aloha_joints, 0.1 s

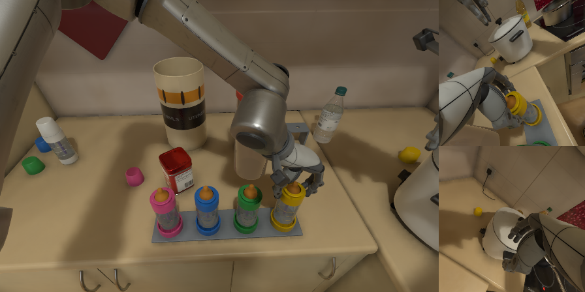R joints 127 81 -114 113 -92 100 -59, 506 -363 282, 0 0 -100, 26 -97 0, 49, tips 13 18 134, 26 84 135, 7 84 135, -11 44 71. L joints 121 34 -112 111 -95 20 -135, 454 -108 139, 0 0 -100, -42 91 0, 51, tips 13 -14 134, 26 -81 135, 6 -82 134, -12 -47 60. Torso joints 741. Base. Head 10 42. Camera 138 12 546, 73 12 -67, 17 -99 0
[2.116, 0.586, -1.949, 1.932, -1.651, 0.345, -2.360, 0.50, 0.013, -0.014, 0.134, 0.026, -0.081, 0.135, 0.006, -0.082, 0.134, -0.012, -0.047, 0.060, 2.211, 1.408, -1.983, 1.970, -1.598, 1.741, -1.033, 0.48, 0.013, 0.018, 0.134, 0.026, 0.084, 0.135, 0.007, 0.084, 0.135, -0.011, 0.044, 0.071, 0.741, 0.000, 0.000, 0.000, 0.166, 0.734]

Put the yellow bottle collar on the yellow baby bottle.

[2.113, 0.567, -1.859, 1.980, -1.867, 0.554, -1.940, 0.52, 0.012, -0.012, 0.133, 0.026, -0.084, 0.135, 0.006, -0.085, 0.134, -0.012, -0.047, 0.060, 2.213, 1.410, -1.983, 1.971, -1.598, 1.743, -1.034, 0.47, 0.013, 0.018, 0.134, 0.026, 0.084, 0.135, 0.007, 0.084, 0.135, -0.011, 0.044, 0.071, 0.740, 0.000, 0.000, 0.000, 0.166, 0.734]
